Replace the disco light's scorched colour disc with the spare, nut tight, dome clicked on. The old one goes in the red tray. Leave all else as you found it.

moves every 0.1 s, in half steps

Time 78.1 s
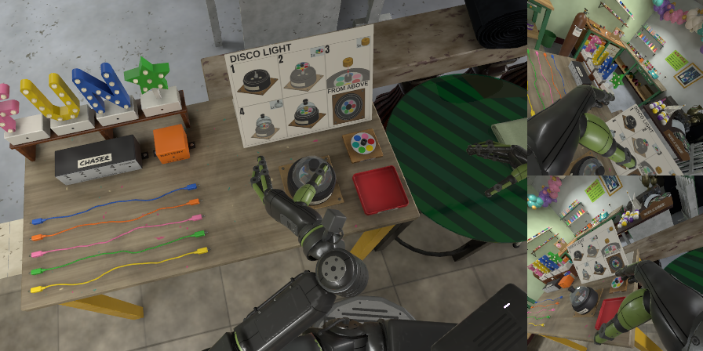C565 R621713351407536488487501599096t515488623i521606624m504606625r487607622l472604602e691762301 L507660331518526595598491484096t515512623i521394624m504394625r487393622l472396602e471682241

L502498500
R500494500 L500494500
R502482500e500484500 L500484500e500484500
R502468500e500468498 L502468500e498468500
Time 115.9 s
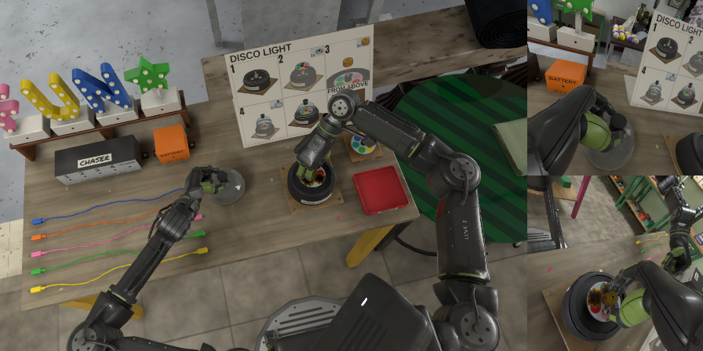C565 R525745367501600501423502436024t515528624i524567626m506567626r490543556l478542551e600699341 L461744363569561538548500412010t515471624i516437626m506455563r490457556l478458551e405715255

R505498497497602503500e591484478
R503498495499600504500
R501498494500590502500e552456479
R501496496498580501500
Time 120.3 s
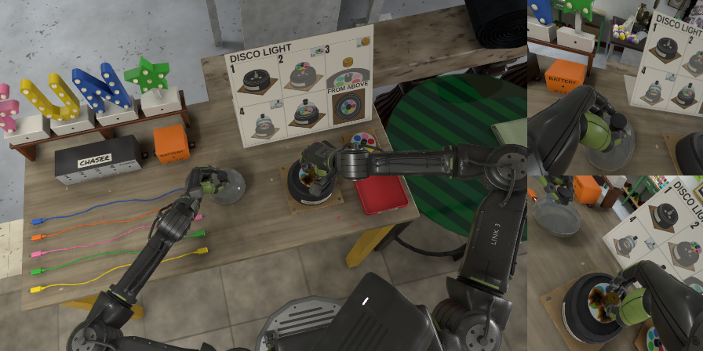C565 R525745366501600500432501573015t516532624i525561626m506563625r490541557l478541552e614675333 L461744363569561538548500412010t516471624i516437626m506455563r490457556l478458551e405714255

R505494503500434502500t500517494r499501499l500501499
R503494503500436500500
R503494503500436500500e511566513
R503494503500434502500e504590517
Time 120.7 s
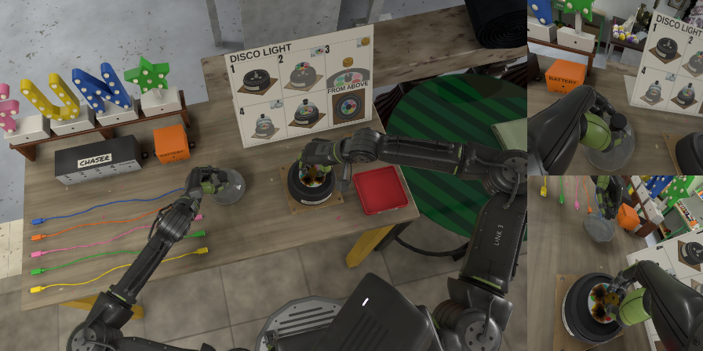C565 R525745366501600501405501531015t516532624i525561626m506563625r490542556l478542551e618684334 L461744363569561538548501412010t516471624i516437626m506455563r490457556l478458551e405714255

R503494503498428501500e483594521
R503496503498414500500
R503496503499406498500
R501496502499400498500
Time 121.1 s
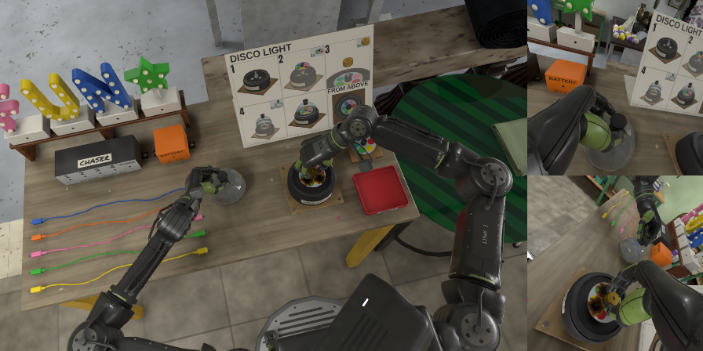C565 R525745366501600501405501469015t516532624i525561626m506563625r490542556l478542551e611699338 L461744363569561538548501412010t516471624i516437626m506455563r490457556l478458551e405715255

R501496502498398500500
R502496500498398500500e388494513
R502496500498416500500
R502496499498456500500
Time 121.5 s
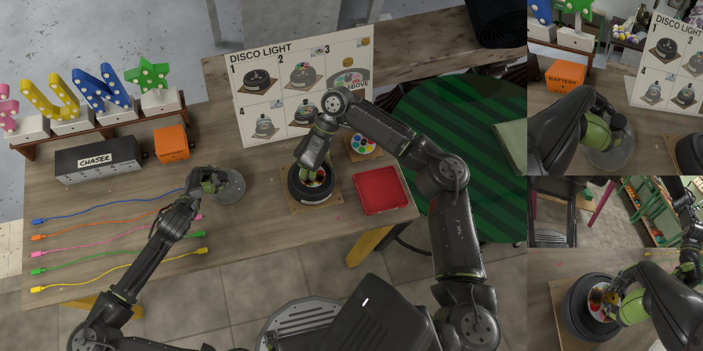C565 R525745367500600501444500417015t517532624i525562626m506563625r490542556l478542551e590700341 L461744363569561538548501412010t516471624i516437626m506455563r490457556l478458551e405714256

R502496499t498517494r500501500
hold
hold
R500494498500506498500t500509497i498494498m500495498
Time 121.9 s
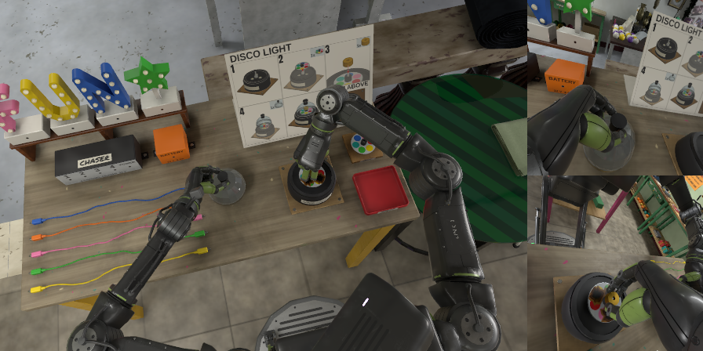C565 R525745367499600500455500411015t516532623i525561626m506564625r490543556l478542551e588700341 L461744363569561538548501412010t516471624i516437626m506455563r490457556l478458551e405714256

R500494498500512498500t501501500i500499500m500499500
R502494500498532500500t501498500i500502500m500502500
R502496500498556501500t500496500i500504500m500503500e556498497
R504498499500580502500t500496500m500504500
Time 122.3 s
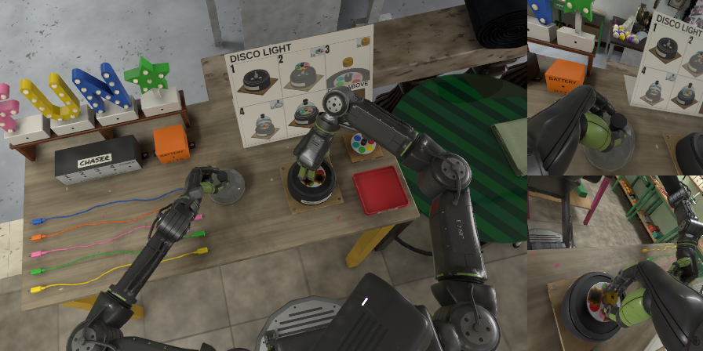C565 R525745367500600501435501424021t516530624i525565626m506566625r490543556l478542551e595700341 L461744363569561538548500412010t516471624i516437626m506455563r490457556l478458551e405714255

R505496497500596502500t500498500m500502500
R505496497498602501500i500500499e591486478
R503496497498600501500
R501498496499590504500e552456479
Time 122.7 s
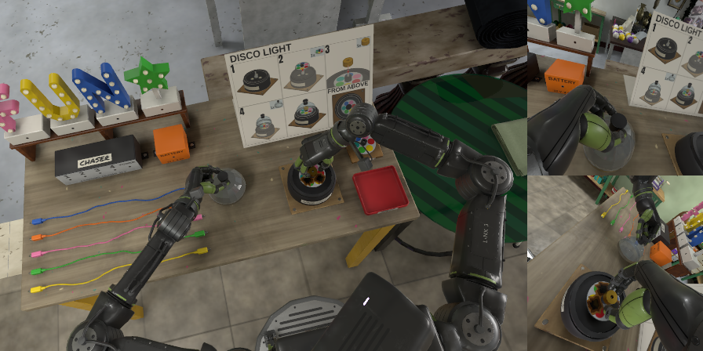C565 R525744367501600500401501487025t516528624i525567625m506568625r490543556l478542551e614696337 L461744363569561538548501412010t516471624i516437626m506455563r490457556l478458551e405714255

R501498496499580504500
R501496496500574502500
R501498496500572502500t500499500i499502500r500498503l500498503
R501498496500574502500t499498500r500499503l500499503e487446493
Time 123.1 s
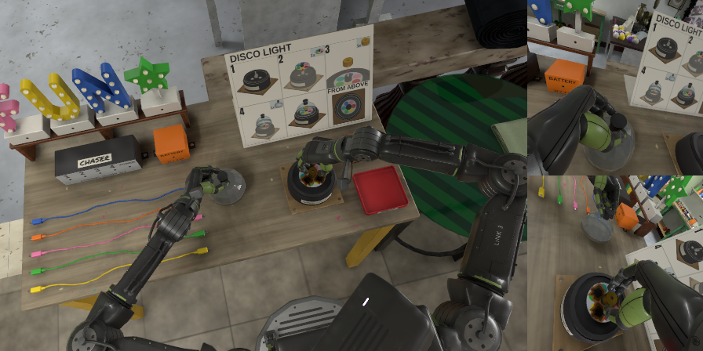C565 R525745367500600500410500544025t516527624i525567625m506568625r490542557l478541552e619686334 L461744363569561538548500412010t516471624i516437626m506455563r490457556l478458551e405714255

R501498496500574502500r500498506l501498505
R500496498500578502500r500500504l501499503
R500498498500582502500t500499501r500500502e451474509
R500498498500590500500r500500502l500500502
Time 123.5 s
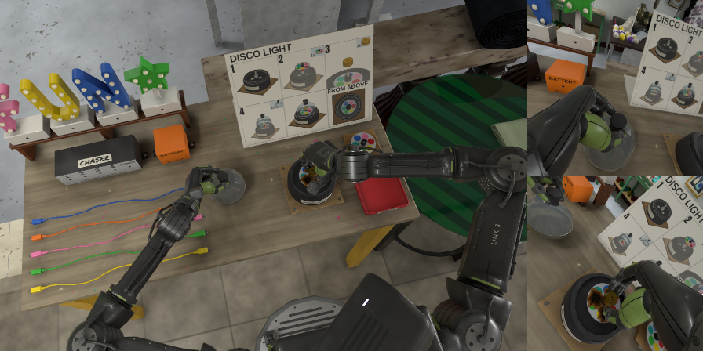C565 R525744366500600500443500582027t515526624i524569625m506568625r490541562l478540556e612678334 L461744363569561538548501412010t516471624i516437626m506455563r490457556l478458551e405714255

R499498498500598500500r500500502
R498498500500602502500r500500502e405484512
R500500498498604501500r500500502l500500502
R501498496498606500500
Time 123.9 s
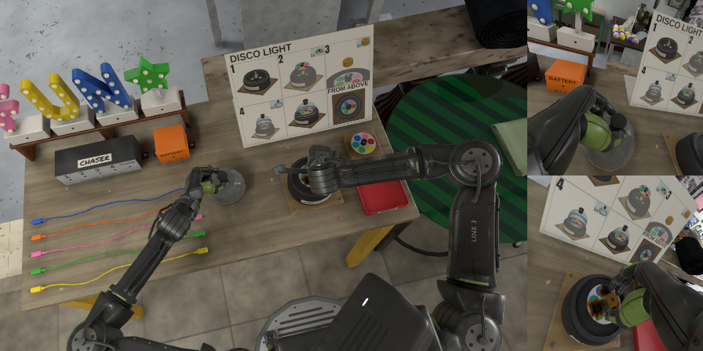C565 R525744367499600500523500597028t515525625i524569625m506568625r490541565l478540558e594674337 L461744363569561538548500412010t516471624i516437626m506455563r490457556l478458551e405714256

R501500496498606500500l501500501e403512504
R500500498498606500500
R501500496498604500500e419520495
R501500496498602501500e423508488
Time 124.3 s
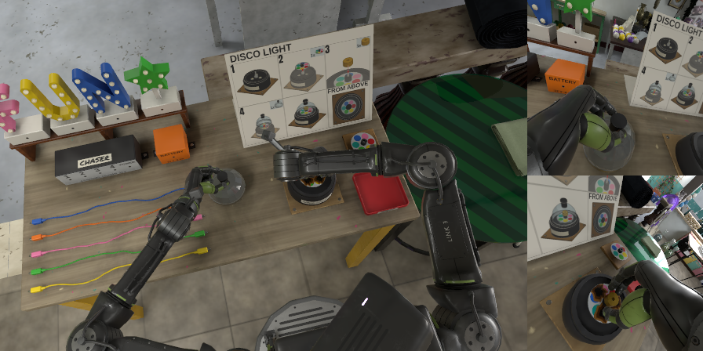C565 R525745367500600500586500551028t515525625i524569625m506568625r490541566l479540559e575678337 L461744363569561538548500412010t516471624i516437626m506455563r490457556l478458551e405714256

R502500499500602502500e431510486
R502498499500572500500
R503498497498530500500
hold
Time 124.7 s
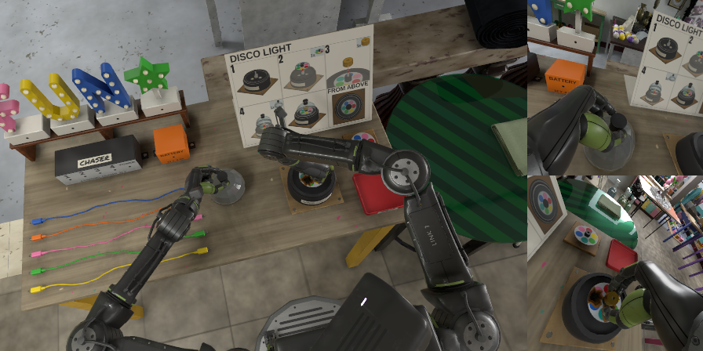C565 R525745366500600500600500501028t515525625i524569625m506568625r490541566l479540559e566680335 L461744363569561538548500412010t516471624i516437626m506455563r490457556l478458551e405714256

R502498499
hold
Rt500503500i500499500m501498500
R502498499502498500500t500506500i500496500m501495500
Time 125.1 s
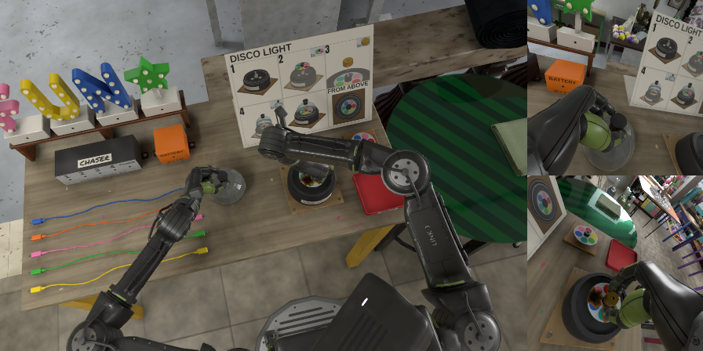C565 R525745366500600499600500502027t516526625i524568625m506567625r490541566l479540559e565680335 L461744363569561538548501412010t516471624i516437626m506455563r490457556l478458551e405714256

R502498499502496500500m500495500
R502498499500496500500t499505500i500496500m500498500
R502498499500494500500t499505500i499495500m500501500
R502498499500494500500t500502499i499500500m500498499
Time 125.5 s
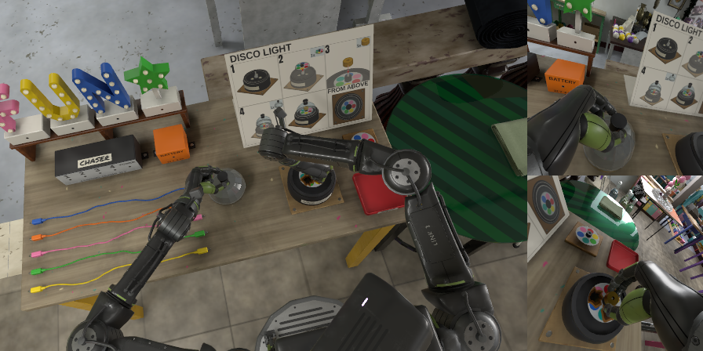C565 R525745367500600500600500505019t515531625i524565626m506565626r490541566l479540559e566680335 L461744363569561538548501412010t516471624i516437626m506455563r490457556l478458551e405714256

R502498499500492500500t501510497i499497499m500493498r500500499l500500499
R502498499500476500500t502515495i499493498m499491497r500500497l500500497
R502498499500452500500i499493498
R502496499500430500500t501515495i499493498m500491497r500500497l501500498
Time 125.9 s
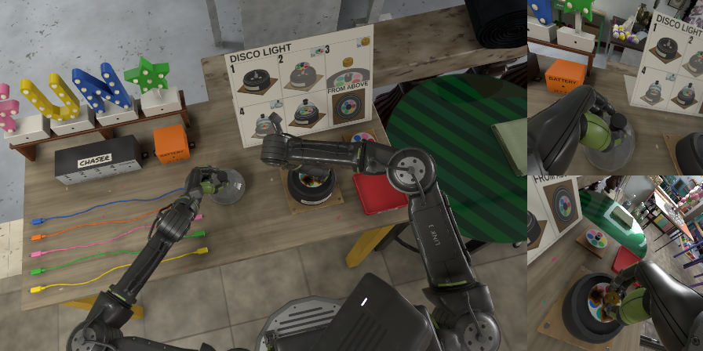C565 R525745366501600500597500525016t516532624i524564625m506563625r490541563l479540557e569678335 L461744363569561538548500412010t516471624i516437626m506455563r490457556l478458551e405714256

R502496499500410500500t500515495r500500497l501501498e551464500
R504496499502400500500t500516495i499492498l501501498
R504496499502398500500t501518494m500490496r500500497l500500498
R502496499500400500500t501521492i499491497m500489495l500500498e582484499
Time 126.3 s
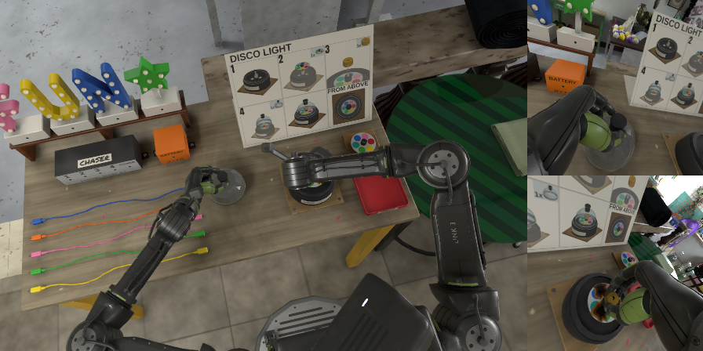C565 R525745366500600500556500583016t516532624i524563625m506563625r490541560l479540554e583671336 L461744363569561538548501412010t516471624i516437626m506455563r490457556l478458551e405714256

R502496500500398500500r500501497l500500498
R502494500500398500500l500501498e596500494
R502494500502398500500m499490496r500501498
R502494500502398500500
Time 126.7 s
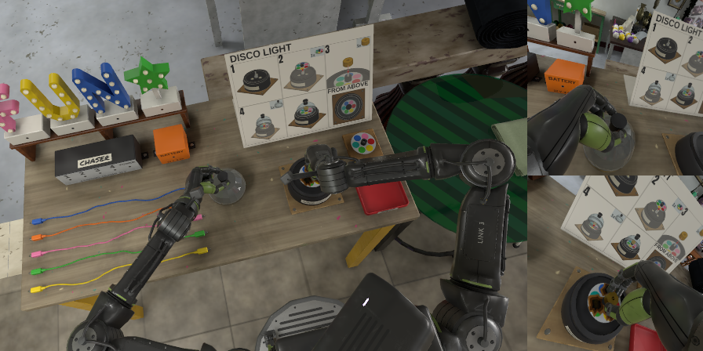C565 R525745366500600499491501600015t516532624i524562625m506563625r490541557l478541552e603671334 L461744363569561538548501412010t516471624i516437626m506455563r490457556l478458551e405714256

R504494501500400500500e575516487
R504494501500412500500r499501499l500501499e553506486
R502494500502424500500
R501494502501432502500
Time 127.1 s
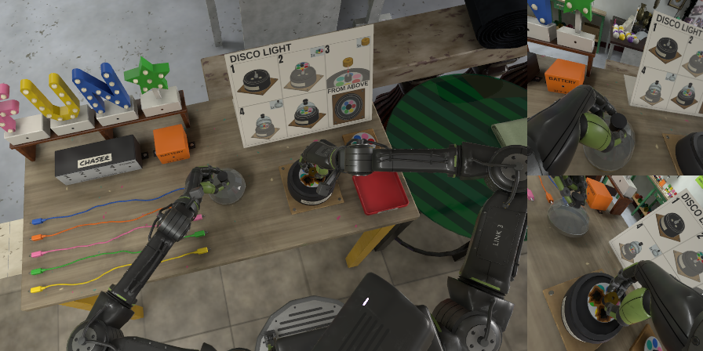C565 R525745366501600500423501564015t516533624i524563625m505563625r490542556l478542551e615675332 L461744363569561538548500412010t516471624i516437626m506455563r490457556l478458551e405714255

R501494502500436502500
R501494502500434500500e513574515
R501494502498432500500 Lt500489497i501511497
R501494502498428500500
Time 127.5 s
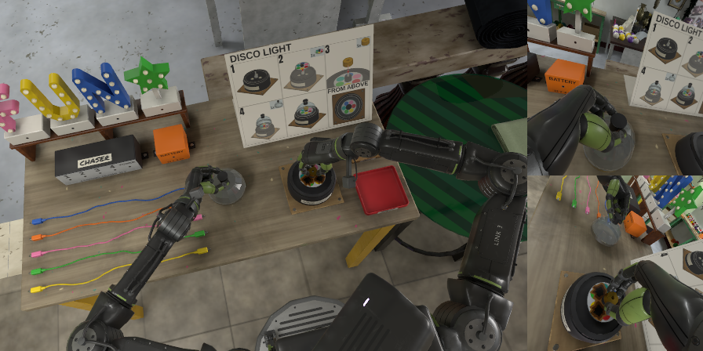C565 R525745366501600501403500525015t517533624i525563625m505562625r489542556l478542551e618688335 L461744363569561538548501412010t516471624i516437626m506455563r490457556l478458551e405714255

R500496500500418500500t498520493r500501500
R500496500498412500500
R500498500496404499500
R500498498499398498500
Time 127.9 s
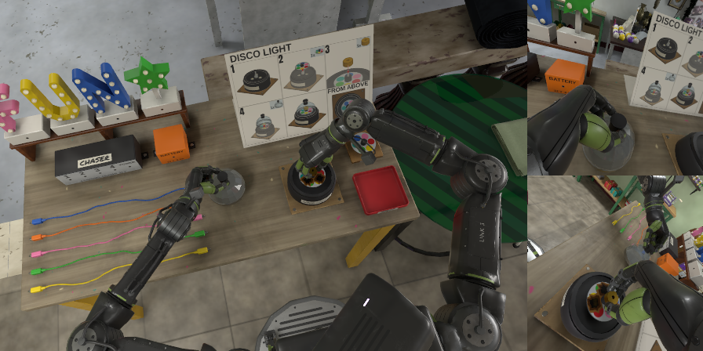C565 R525744367500600501411500454014t516534624i525564625m505563625r490543556l478542551e607697339 L461744363569561538548501412010t515471624i515437626m506455563r490457556l478458551e405714255

R500500498499398498500e390506515
R499496496499410498500
R499490496498448500500t500518494i497489497
R501484494
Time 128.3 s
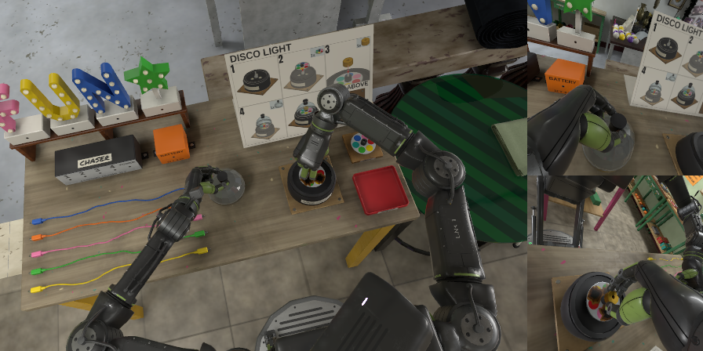C565 R525744367500600501453501412014t515534624i525564625m505563625r490543556l478542551e588698341 L461744363569561538548500412010t515471624i515437626m506455563r490457556l478458551e405714256

R503474495
R503470497t500517494
R501480496t499512496i498493498m501492497
hold
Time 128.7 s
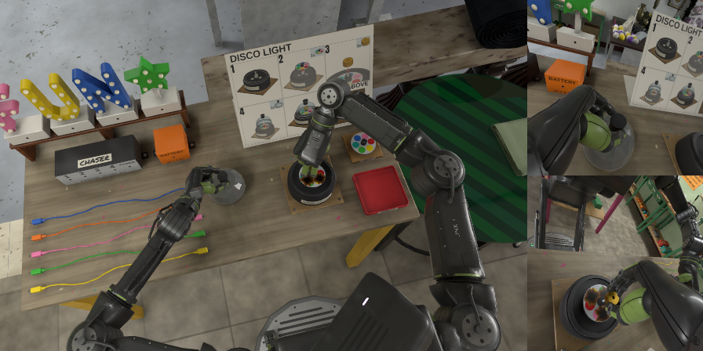C565 R525739367500600500454500411015t515533624i524563625m505563625r490543556l478542551e588696341 L461744363569561538548501412010t515471624i515437626m506455563r490457556l478458551e405714255

hold
Rt500513496
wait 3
R503498497
hold
hold
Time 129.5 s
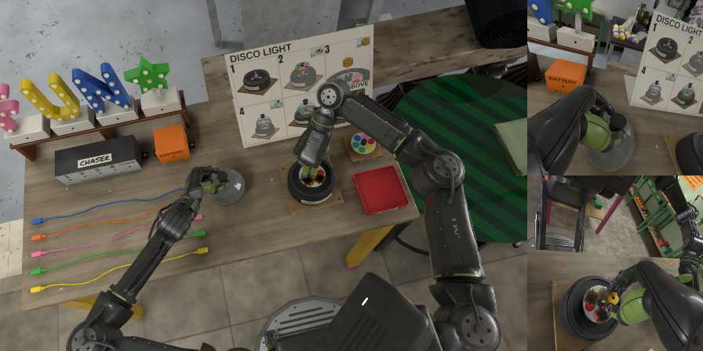C565 R525739367500600500454500411015t514533624i524563625m506563625r490543556l478542551e588696341 L461744363569561538548500412010t515471624i515437626m506455563r490457556l478458551e405714255

R483500486500526500500
R457502471500554500500e540498497
R437502461500578500500t501514496e546490497
R427500454500594502500t502517494i498491497m500491496e548486495
